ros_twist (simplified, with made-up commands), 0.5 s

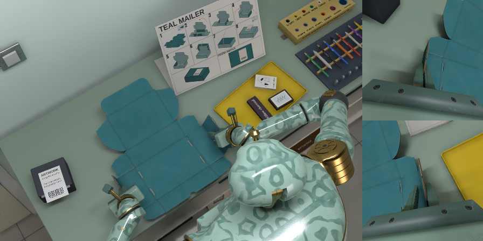R 435 -180 43, 63 12 -77, -1 -99 -17, 21. L 438 215 48, 63 -15 -76, -1 -98 18, 2. Base. Camera -100 333 1570, 38 -26 -89, -57 -82 -1

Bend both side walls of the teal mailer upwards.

right_twist: {linear: {x: -0.010, y: 0.011, z: 0.123}, angular: {x: -0.17, y: 0.57, z: 0.03}}
right_gripper: {position: 0.099}
left_twist: {linear: {x: 0.000, y: 0.000, z: 0.000}, angular: {x: 0.00, y: 0.00, z: 0.00}}
left_gripper: {position: 0.000}
cmd_vel: {linear: {x: 0.000, y: 0.000}, angular: {z: 0.000}}
